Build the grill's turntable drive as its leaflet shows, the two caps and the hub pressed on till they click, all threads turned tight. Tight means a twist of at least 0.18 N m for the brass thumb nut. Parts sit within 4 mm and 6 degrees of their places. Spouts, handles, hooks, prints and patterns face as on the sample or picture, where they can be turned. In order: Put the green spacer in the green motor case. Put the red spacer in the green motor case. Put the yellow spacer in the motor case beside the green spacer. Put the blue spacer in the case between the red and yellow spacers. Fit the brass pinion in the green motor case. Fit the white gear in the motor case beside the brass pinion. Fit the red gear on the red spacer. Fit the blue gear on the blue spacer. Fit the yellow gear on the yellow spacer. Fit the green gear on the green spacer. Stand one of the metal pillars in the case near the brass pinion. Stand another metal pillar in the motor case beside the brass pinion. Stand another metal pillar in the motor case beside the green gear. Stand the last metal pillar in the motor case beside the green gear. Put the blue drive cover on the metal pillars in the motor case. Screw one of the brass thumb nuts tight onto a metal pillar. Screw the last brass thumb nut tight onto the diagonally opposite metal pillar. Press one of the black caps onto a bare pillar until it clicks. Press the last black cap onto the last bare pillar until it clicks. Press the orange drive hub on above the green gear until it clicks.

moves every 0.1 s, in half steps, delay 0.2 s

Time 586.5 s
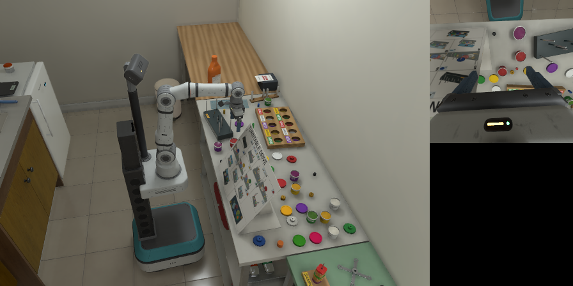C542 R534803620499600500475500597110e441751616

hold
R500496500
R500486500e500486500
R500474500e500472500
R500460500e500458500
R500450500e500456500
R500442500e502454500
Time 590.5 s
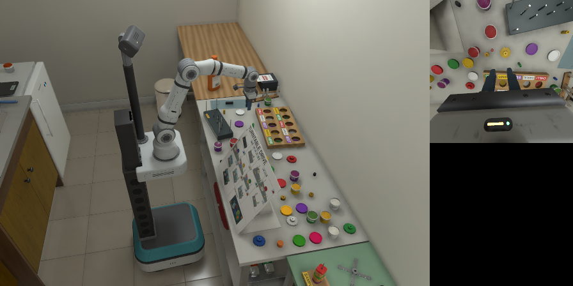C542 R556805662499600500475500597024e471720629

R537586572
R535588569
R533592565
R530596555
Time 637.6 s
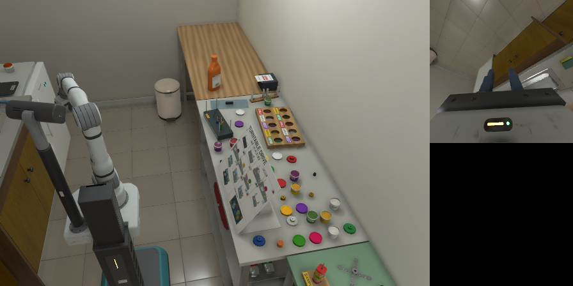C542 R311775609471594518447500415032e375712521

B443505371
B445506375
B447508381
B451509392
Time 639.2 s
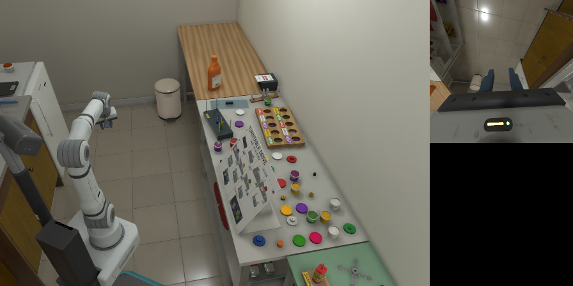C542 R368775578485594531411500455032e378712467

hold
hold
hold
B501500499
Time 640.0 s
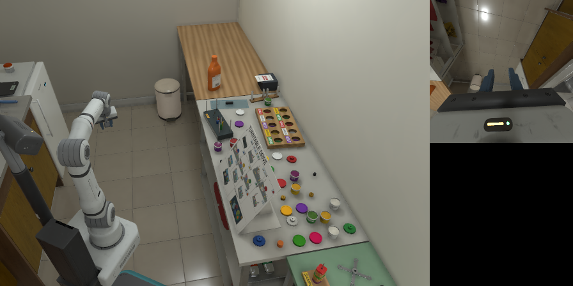C542 R369775579485594531411500454032e378712468

R504500502 B528498443
R505502503 B534497429
B539496417
B545495408
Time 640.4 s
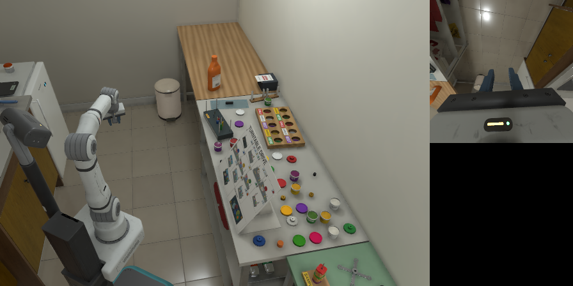C542 R379775588486594531409500459032e382712475

R504500501 B549494400
B552492393
B555491387
R504500501500502500500 B556490387
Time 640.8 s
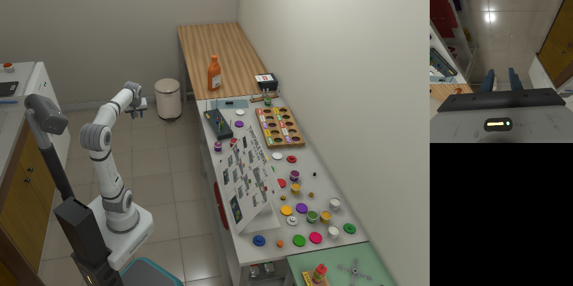C542 R408775601491594533403500474032e392712489

B557489387
R498500499 B558487388
B560485397
B557488405
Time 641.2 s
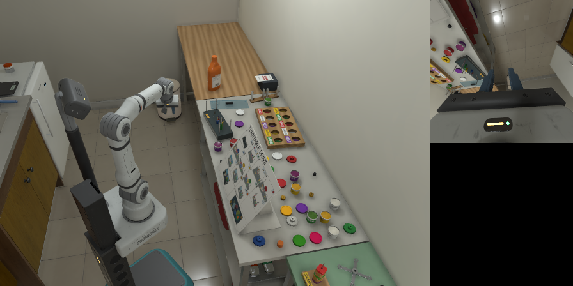C542 R450775610500594534400501499032e407712504

B554487409
B554483426
B550483435
R506502499 B542486440
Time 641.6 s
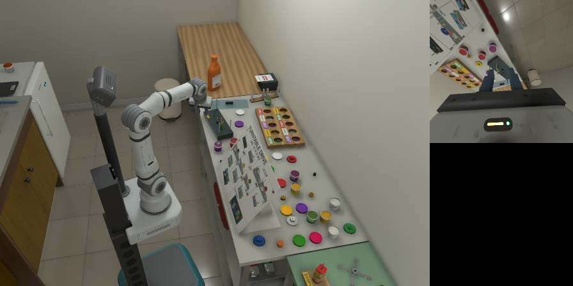C542 R494774608509594533403501524032e427712517

R479496508 B538483451
R496498500500498500500 B534480464
B526481464
B520480469
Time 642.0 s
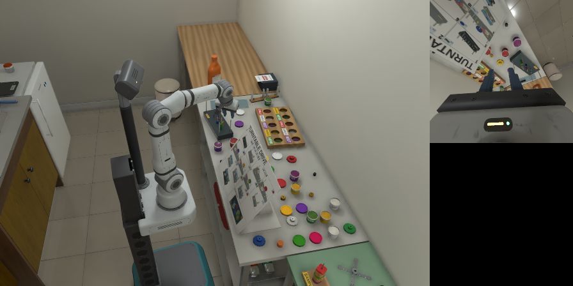C542 R528775603514594531409501540032e446712524

B515478483
B510477493
R502502498 B504477500
hold
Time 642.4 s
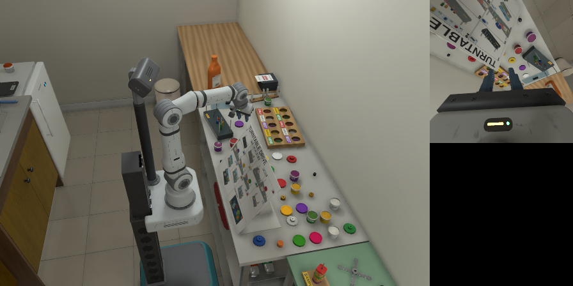C542 R544775597516594530412500548032e456712527

R494498503
hold
hold
hold
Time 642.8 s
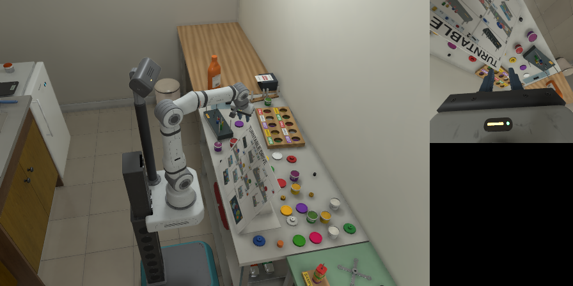C542 R544775597516594530412500548032e457712527

hold
hold
hold
R500500500
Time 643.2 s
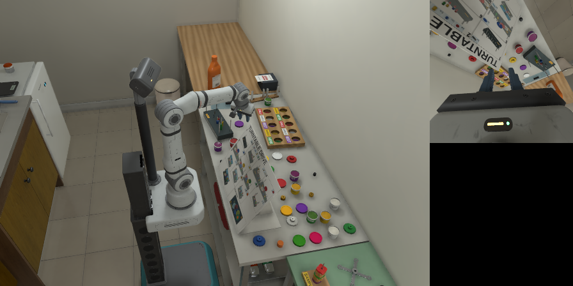C542 R544775597516594530412500548032e457712527

hold
R506500497500498500500 B500500500
R516502495500492500500
R537504487500484500500
R562510476500474500500
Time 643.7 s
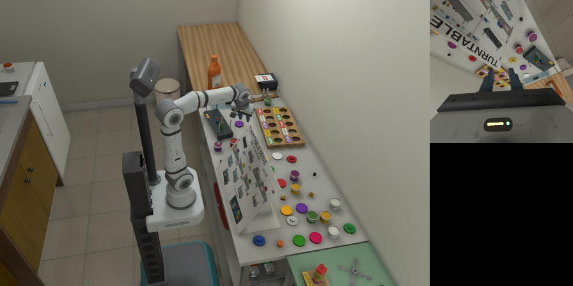C542 R544775597516594530412500547032e458712527

R587516466498462500500
R604526456498454500500
R610538448498450500500
R607550442500448498500
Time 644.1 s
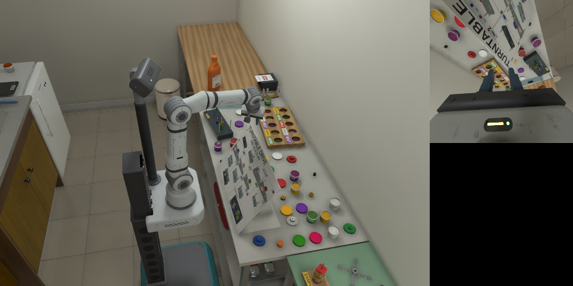C542 R558777591509594532404500528032e466712532

R595564439500446498500
R583580438500446498500
R569592438498446498500
R556602435498448498500
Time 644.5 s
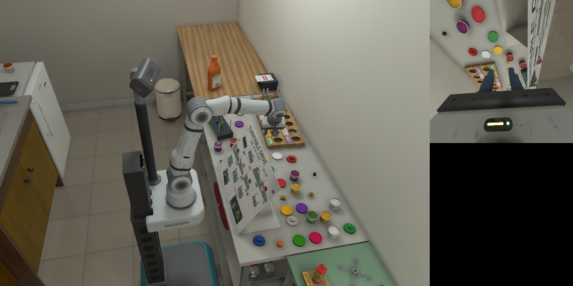C542 R578788580497594534400500492032e488715537

R546606432498448498500
R538610430498446498500
R534610433498446498500
R530612433498446498500
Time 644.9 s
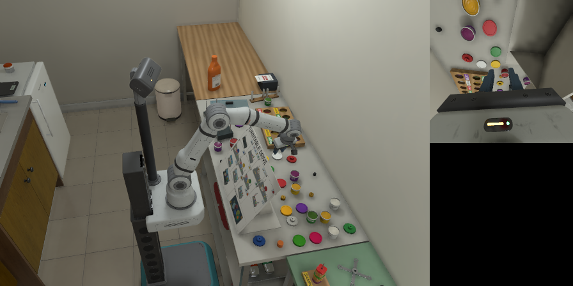C542 R589808567485594530410500457032e507723537

R526612431500448498500
R522616430500448498500
R518610432498450498500
R515600440498454498500
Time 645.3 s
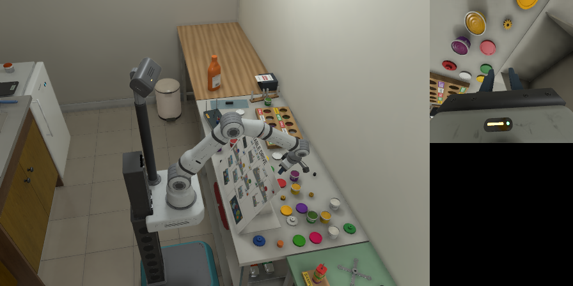C542 R595831553476594523432500427032e523733534

R510578453498464498500
R505552469500476500500
R502528482500486500500
R501512492
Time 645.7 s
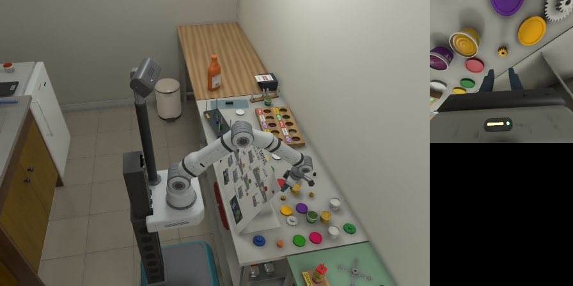C542 R597850542471594515456500410032e535743532

R502504498498498498500
R500500500
hold
hold
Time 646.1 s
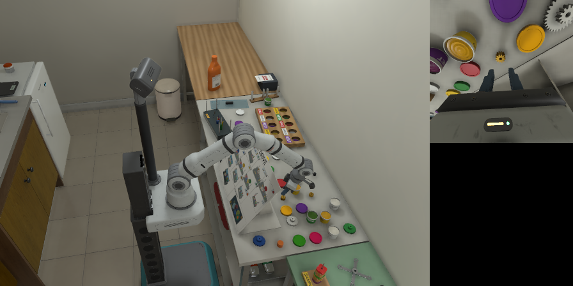C542 R598852540470595513460500408032e537746531

hold
hold
R502506500
R504516498
R504530496
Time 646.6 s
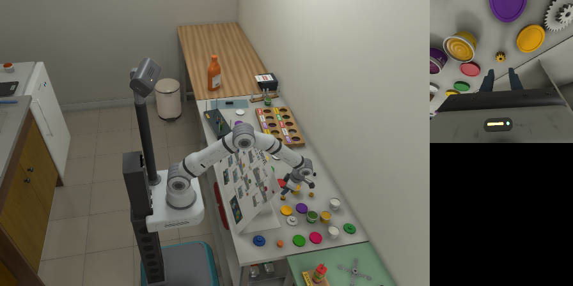C542 R597852540470595513460500409032e537745531

R504540496
R502544498
R502542500
R500534500
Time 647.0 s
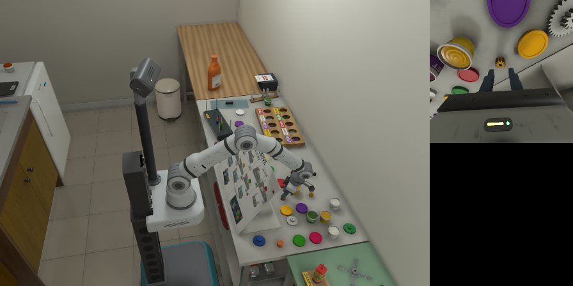C542 R598859540470595513460500409032e539748531

R500524500
R500512500
hold
hold
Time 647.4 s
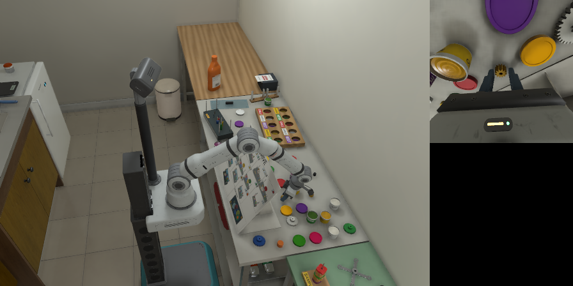C542 R598865540470595513460500409032e542752531

R500498500500500500479
hold
hold
R498500500
hold
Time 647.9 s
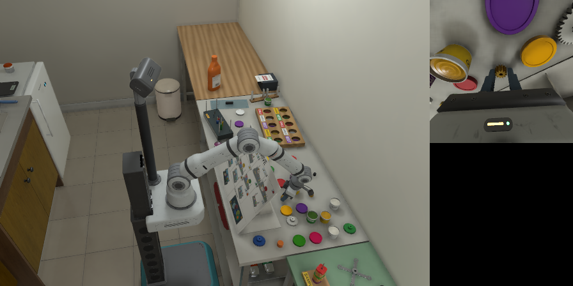C542 R598865540470595513460500409023e542752531

hold
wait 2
R502486504500502500500
R505466514500504500500
R509436537502510500500
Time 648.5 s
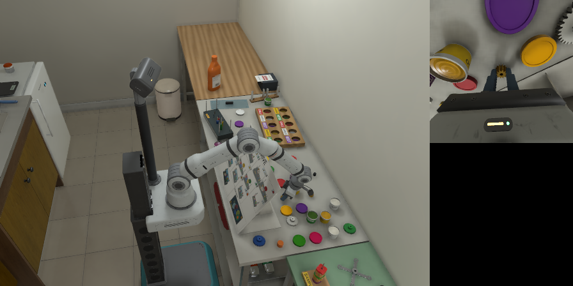C542 R598865540470595513460500409020e542752531

R510418563502516500500
R502412592500522500500
R492420611500524500500
R479434624500524502500
